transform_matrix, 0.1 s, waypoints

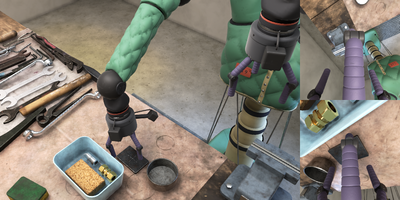R 711 -125 36, 1 21 -98, -3 -98 -21, 87. L 577 143 360, 0 0 -100, 0 -100 0, 102. Camera 1063 290 764, -53 -49 -69, -68 74 -1
right matrix: 1.000 -0.027 0.007 0.711 -0.028 -0.978 0.209 -0.125 0.001 -0.209 -0.978 0.036; gripper: 0.087
left matrix: 1.000 0.000 -0.002 0.577 0.000 -1.000 -0.002 0.143 -0.002 0.002 -1.000 0.360; gripper: 0.102

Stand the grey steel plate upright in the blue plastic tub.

right matrix: 1.000 -0.027 0.007 0.712 -0.028 -0.978 0.209 -0.124 0.001 -0.209 -0.978 0.028
left matrix: 1.000 0.000 -0.001 0.577 0.000 -1.000 -0.001 0.143 -0.001 0.001 -1.000 0.360
